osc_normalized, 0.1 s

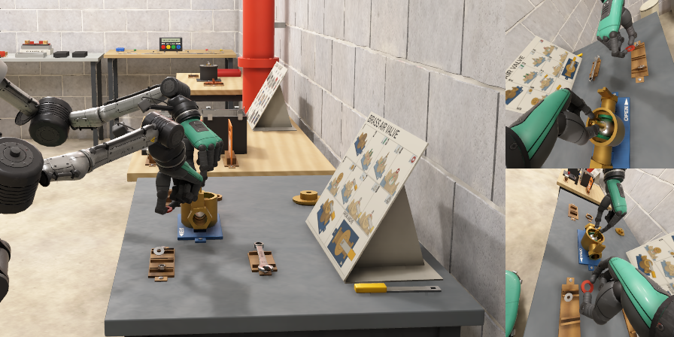R 448 -139 92, -13 9 -99, 60 80 0, 10, tips 18 29 107, 18 62 108, 7 45 63, -10 42 56, -22 41 51. L 549 57 115, 1 -1 -100, -44 90 -1, 6, tips 17 -31 124, 17 -60 126, 7 -45 62, -10 -43 56, -22 -41 51. Base. Camera 189 -1790 534, 25 95 -20, 97 -25 0

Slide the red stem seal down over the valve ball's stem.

[0.032, 0.070, 0.040, -0.004, -0.001, -0.113, 1.00, 0.000, 0.000, 0.000, 0.000, 0.000, 0.000, 0.000, 0.000, 0.000, 0.000, 0.000, 0.000, 0.000, 0.000, 0.000, -0.001, 0.018, 0.087, -0.021, 0.014, 0.027, 0.59, -0.006, 0.036, 0.000, -0.007, -0.034, -0.006, 0.000, 0.000, 0.000, 0.000, 0.000, 0.006, 0.002, 0.007, 0.014, 0.000, 0.000, 0.000]
